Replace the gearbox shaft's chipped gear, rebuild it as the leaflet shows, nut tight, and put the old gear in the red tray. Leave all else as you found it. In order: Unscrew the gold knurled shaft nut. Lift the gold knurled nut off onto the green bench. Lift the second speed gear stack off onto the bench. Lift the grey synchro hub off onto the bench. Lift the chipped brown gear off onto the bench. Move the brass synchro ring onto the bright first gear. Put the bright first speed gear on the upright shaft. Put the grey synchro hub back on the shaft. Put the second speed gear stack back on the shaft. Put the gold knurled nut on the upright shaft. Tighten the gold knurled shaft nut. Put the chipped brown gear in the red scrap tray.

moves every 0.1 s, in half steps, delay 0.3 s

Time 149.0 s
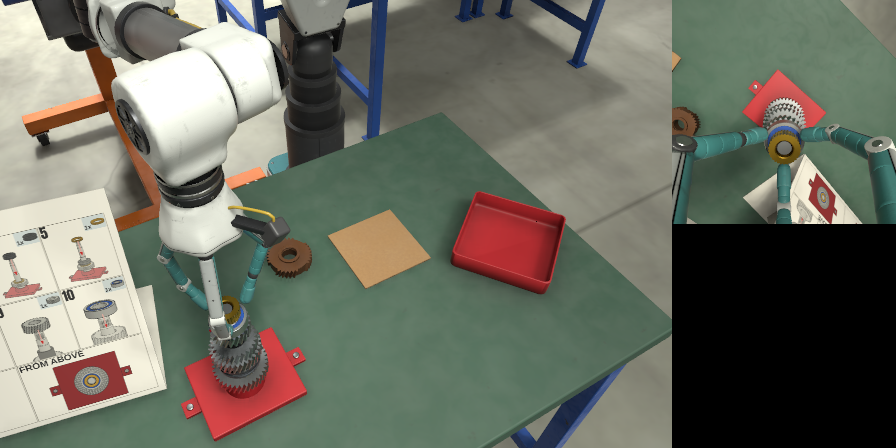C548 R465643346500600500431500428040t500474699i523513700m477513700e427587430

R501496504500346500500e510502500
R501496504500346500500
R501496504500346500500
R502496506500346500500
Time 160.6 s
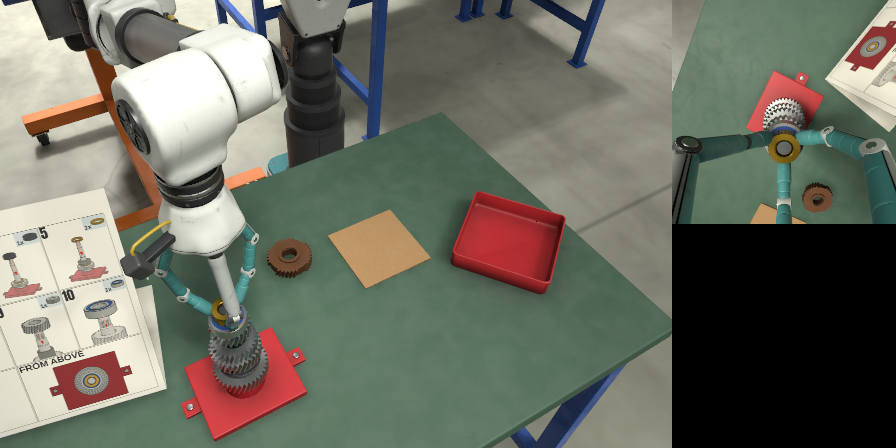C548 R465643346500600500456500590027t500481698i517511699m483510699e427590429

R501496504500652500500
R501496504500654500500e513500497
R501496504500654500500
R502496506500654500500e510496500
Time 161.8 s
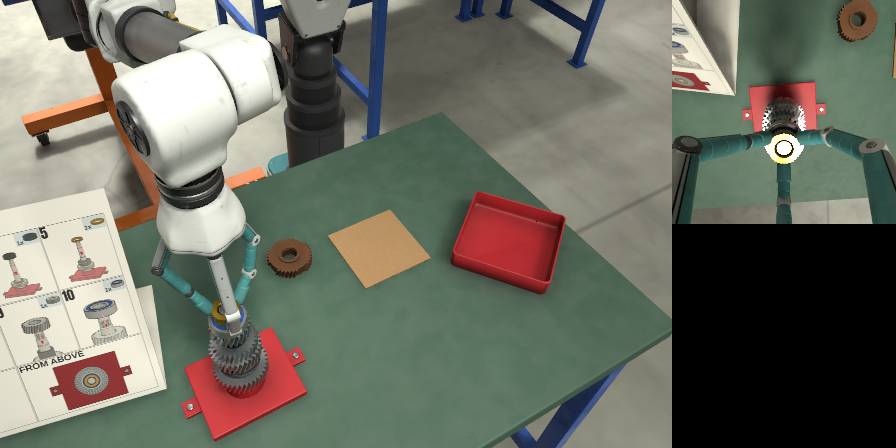C548 R465643346500600500598500481027t500480698i517510699m483510699e427589429

R502496506500654500500
R501496504500656500500e512498499
R501496504500656500500
R501494504500654500500
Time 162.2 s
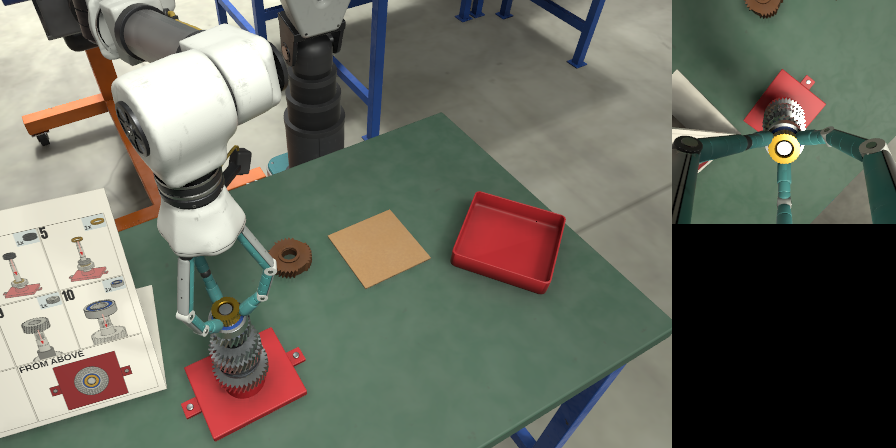C548 R465643346500600500552500415027t500481698i517511699m483510699e427588429

R501496504500654500500
R501496504500654500500e508498501
R501496504498654501500
R501496504498654501500
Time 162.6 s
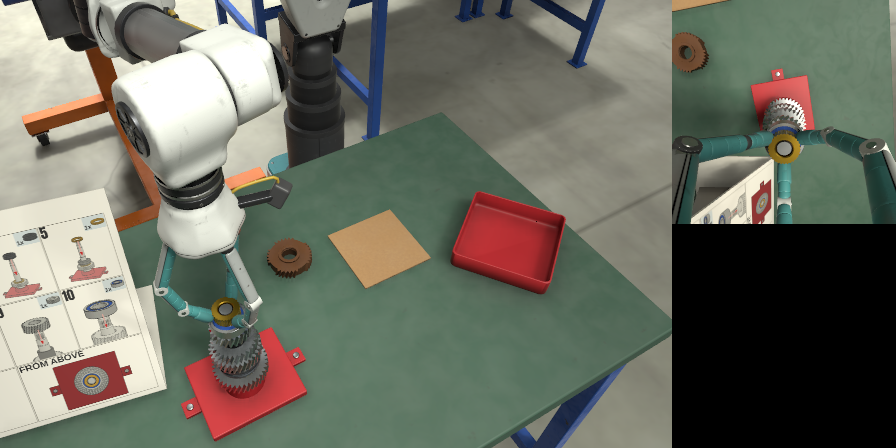C548 R465644346500600500471500404027t500481698i517511699m483510699e427587430

R501496504500654500500e508498501
R499496506500654500500
R499496506500654500500
R501496504500648500500t500517494i476487490m524486490e510498500
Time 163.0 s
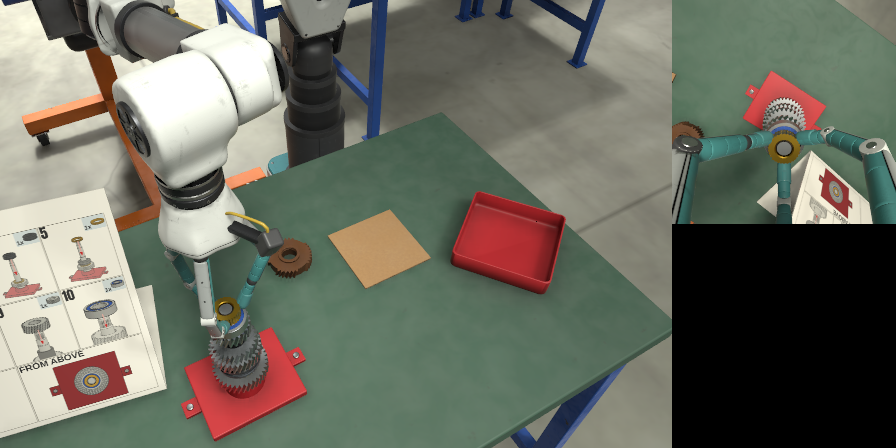C548 R465644346500600500410500456027t500481698i517511699m483510699e427587430

R501496504500612500500t500506498i491496497m508495497
R501494504500572500500t500499500i500501500m499500500
Rt500499500i501501500m499501500
Rt500499500i501501500m499501500
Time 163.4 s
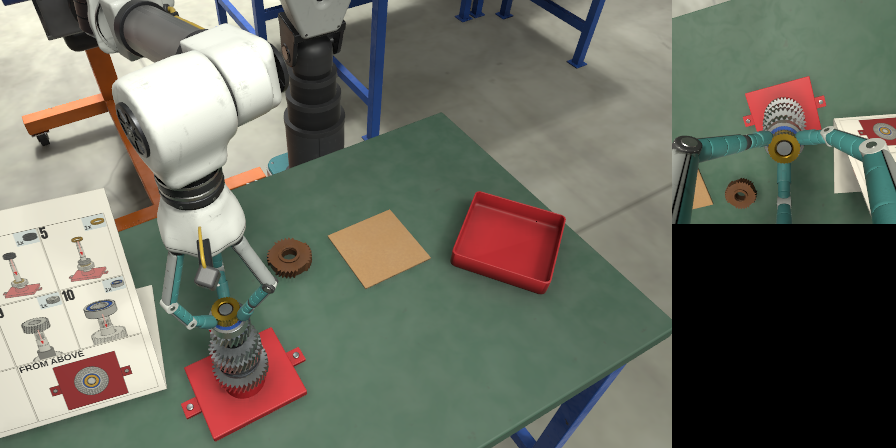C548 R465644346500600500407500537027t500480698i517511699m483510699e427586430

Rt500498500i501501500m499501500
Rt500497500i502502500m498501500
Ri502501500
Rt500499500i502501500m497501500
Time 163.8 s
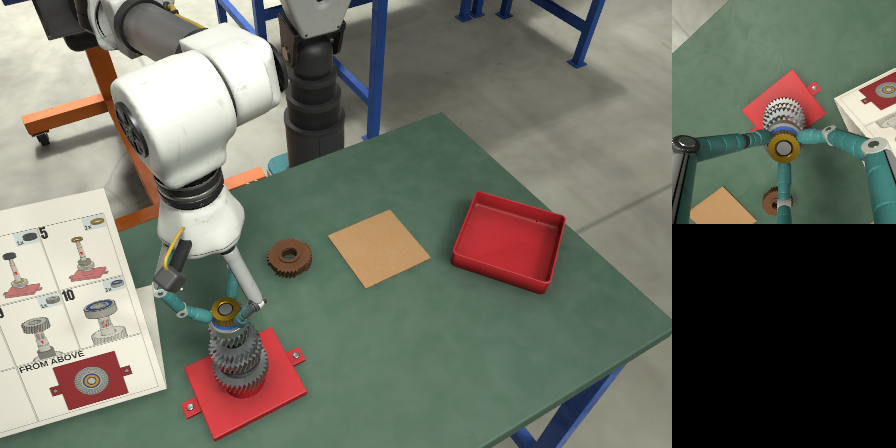C548 R465643346500600501422500563032t500478699i519512699m481512700e428585430

R502498506498492501500t500499501i502500500
R502498506498454501500
R499498506498410501500e505508496
R499498506500374500500
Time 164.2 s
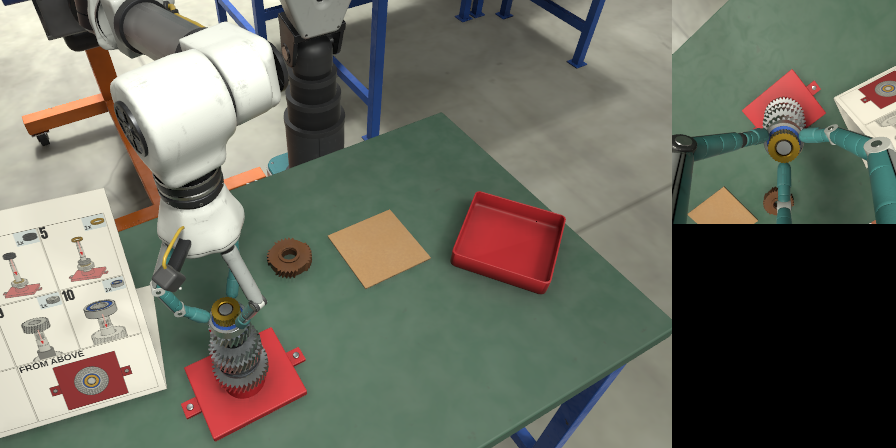C548 R465643346500600501423500564038t500475699i521513699m478513700e428585430

R499498506500356500500
R501498504500350500500e509510495
R501498504500346500500t500499500
R501496504500346500500
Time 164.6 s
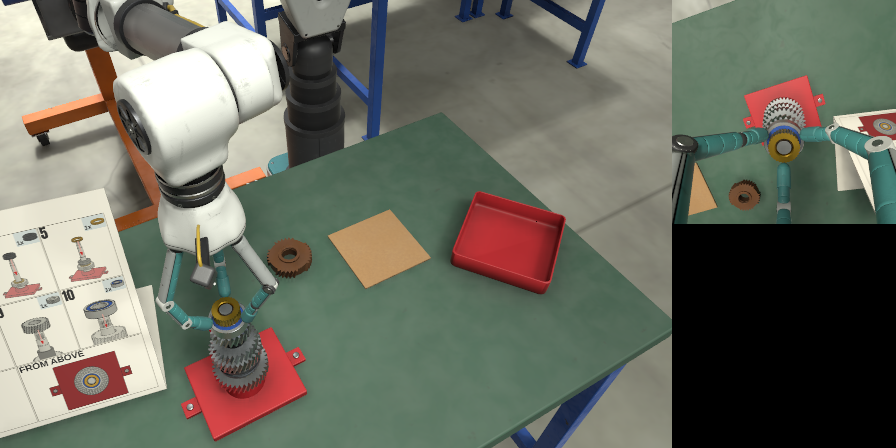C548 R465643346500600500402500522039t500474700i523513700m477513700e427586430

R501496504500346500500e509504498
R501496504500346500500
R501498504500346500500
R501496504500346500500
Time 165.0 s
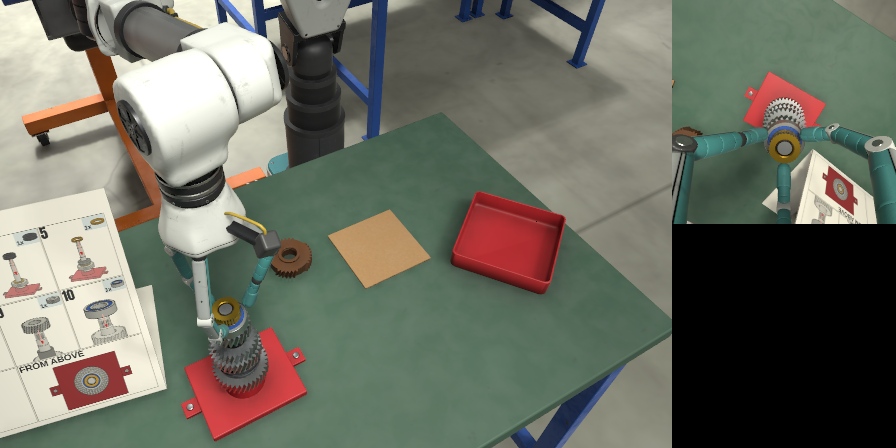C548 R465643346500600500418500443040t500473700i523513700m477513700e427587430

R501498504500346500500e510508497
R501498504500346500500
R501496504500346500500
R501496504500346500500e512504499
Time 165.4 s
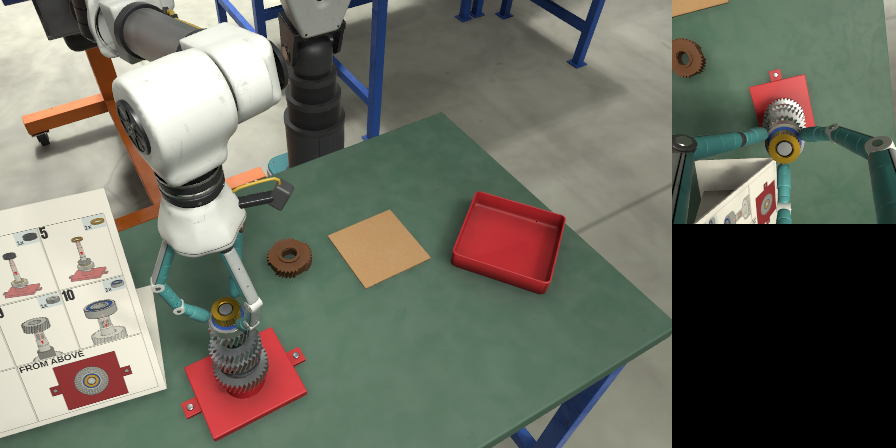C548 R465643346500600500487500401040t500473700i523513700m477513700e427588430

R501498504498346501500
R501496504498346501500
R501496504498346501500
R501496504500346500500e512508496
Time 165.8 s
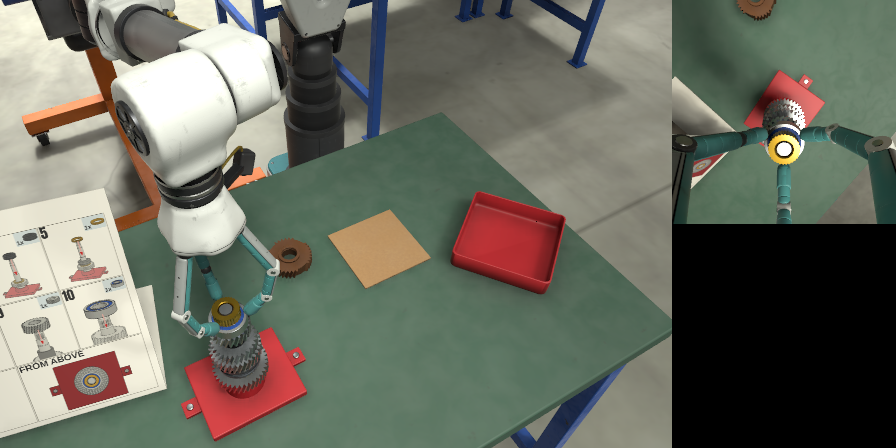C548 R465644346500600500564500423040t500473700i523513700m477513700e427588429

R501498504500346500500
R501496504500346500500
R501496504498346501500e511504494
R501498504498346501500
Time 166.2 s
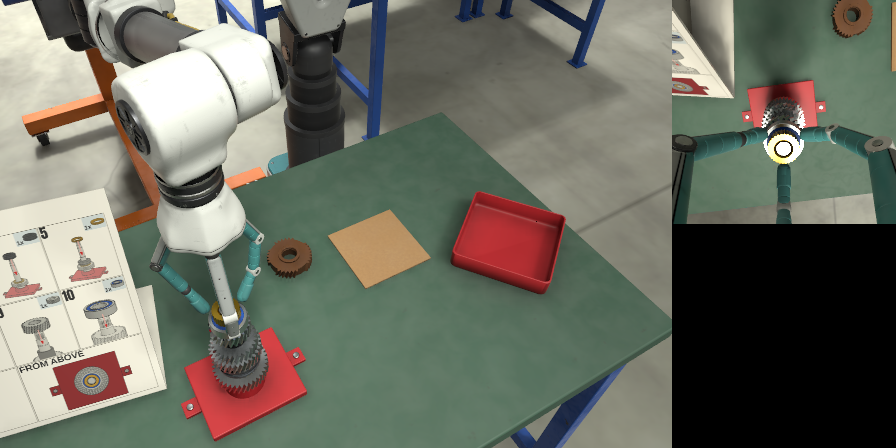C548 R465644346500600500600500496040t500473700i523513700m477513700e427589429

R501498504498346501500
R501496504500346500500e512502499
R499496506500346500500
R501496504500346500500
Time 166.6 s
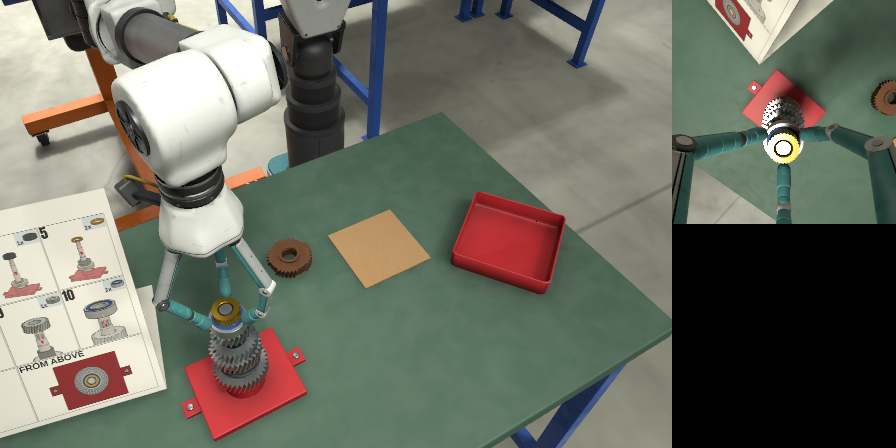C548 R465644346500600500570500571040t500473700i523513700m477513700e427590429

R501498504498352501500t500503500i498499500m503499500
R501498504498388501500t500505500i496497500m505497500
R501498504500430500500t500505500
R501496504500466500500t500505500i496498500m504497500
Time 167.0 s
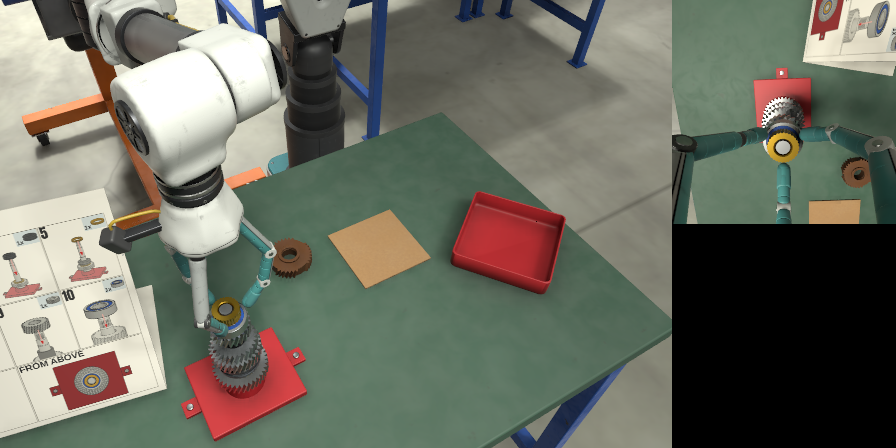C548 R465643346500600500495500600040t500473700i523513700m477513700e427590429

Rt500501500i495498500m505497500e512496499
Rt500502499i499499499m502499499
Rt500510496i488492495m513493495
Rt500520493i477486490m524487490
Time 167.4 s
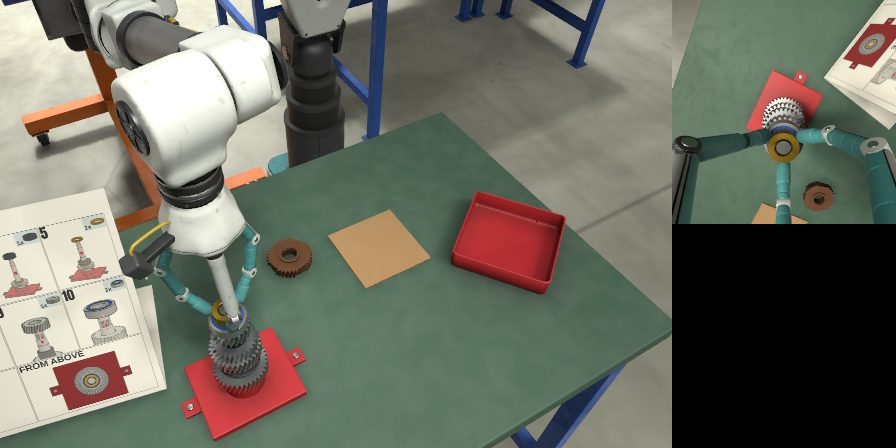C548 R465643346500600500456500590031t500478700i519511700m481510700e427591429

R501496504t500526491i469482486m532483486
hold
Rt500524492i470482487
hold
R499494506
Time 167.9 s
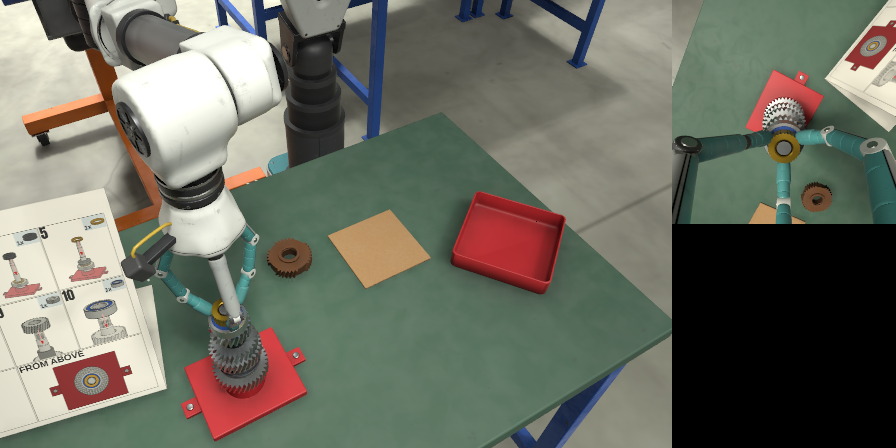C548 R465644346500600500455500589027t500480698i517510699m483510699e427590429

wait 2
R499494506500546500500
R499494506500592500500
R499494506500630500500e510502497
R499494506500646500500
R499494506498652501500e509498498
R499494506498654501500
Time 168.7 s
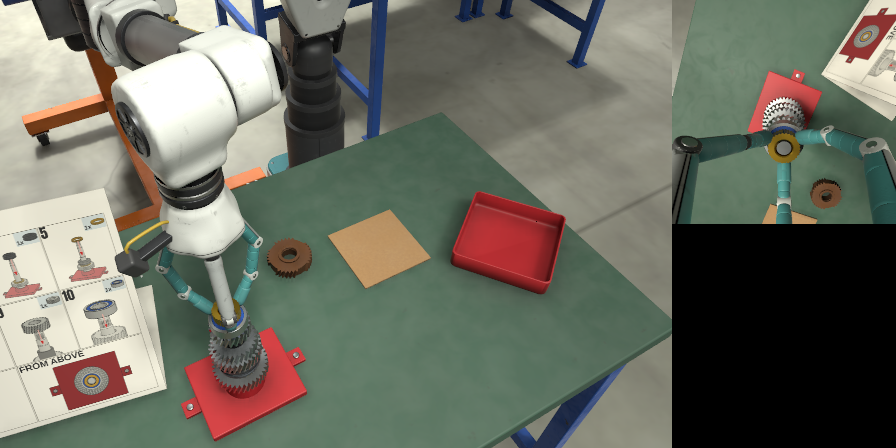C548 R465644346500600500472500596027t500480699i517510699m483510699e427590429

R500494507500654500500e509498498
R500494507500654500500t500523492m531481486
R500494507500654500500e512496499
R500494507500654500500
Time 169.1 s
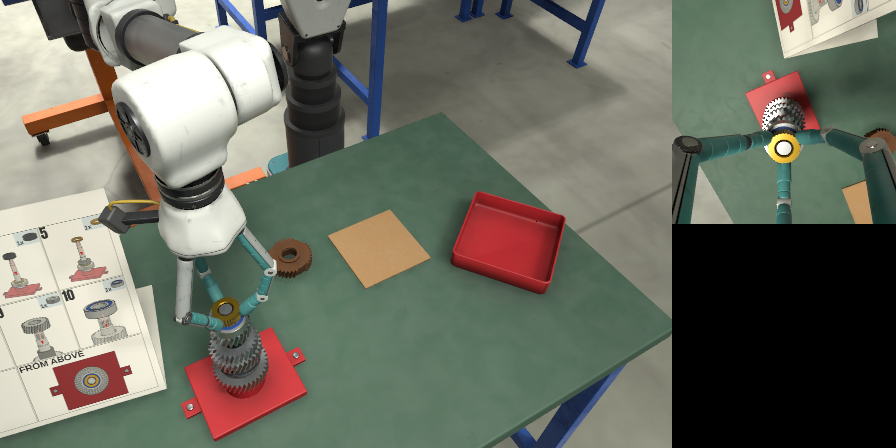C548 R465644346500600500549500587027t500480698i517510699m483510699e427590429

R500494507500654500500
R500494507500654500500e512498499
R500494507500654500500
R500494507500654500500
